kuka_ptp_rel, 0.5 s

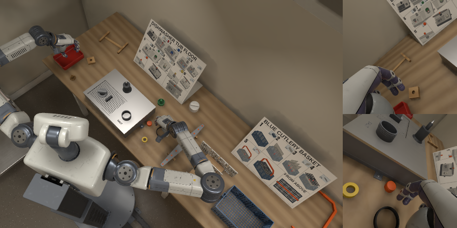R joints 106 83 -125 128 88 -38 -13, 407 -261 54, -1 0 -100, 59 81 -1, 69, tips 15 5 124, 24 89 125, 6 88 125, -10 40 66, -21 39 60. L joints 122 67 -118 99 101 -53 2, 577 329 218, 0 0 -100, -88 47 0, 46, tips 15 -16 124, 24 -78 125, 6 -77 125, -10 -40 66, -21 -39 59. Torso joints 697. Base. Camera -139 -394 1478, 41 7 -91, 34 -94 8

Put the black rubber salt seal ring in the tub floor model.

R: PTP_REL {A1 -1.86, A2 -0.84, A3 -0.32, A4 -0.76, A5 -1.24, A6 1.86, A7 0.23}
R: GRIP(68.8)
L: PTP_REL {A1 -0.07, A2 -0.12, A3 0.00, A4 -0.14, A5 0.06, A6 0.02, A7 -0.04}
L: GRIP(46.1)
